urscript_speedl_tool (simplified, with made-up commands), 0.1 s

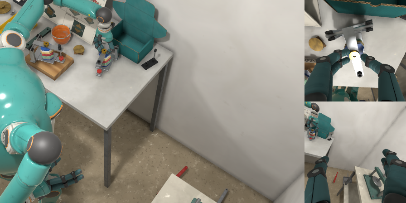R -173 1282 575, 73 9 67, 61 -52 -60, 126, tips 0 -75 146, 12 74 147, -12 74 147. L -97 1512 1322, 0 100 0, 84 0 -54, 26, tips 0 22 146, 12 -21 147, -12 -21 146. Base. Camera 1629, 8 83 56, 100 -10 0

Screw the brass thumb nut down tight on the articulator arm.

right: speedl(in_tool([0.000, 0.000, 0.000, 0.00, 0.00, 0.00]), a=5)
right: rq_move(0)
right: set_thumb([0.000, 0.000, 0.000])
right: set_index([0.000, 0.000, 0.000])
right: set_middle([0.000, 0.000, 0.000])
left: speedl(in_tool([0.000, 0.000, 0.000, 0.00, 0.00, 0.00]), a=5)
left: rq_move(230)
left: set_thumb([0.000, -0.033, 0.000])
left: set_index([0.000, 0.022, 0.001])
left: set_middle([0.000, 0.024, 0.000])
set_base([0.000, 0.000, 0.00])
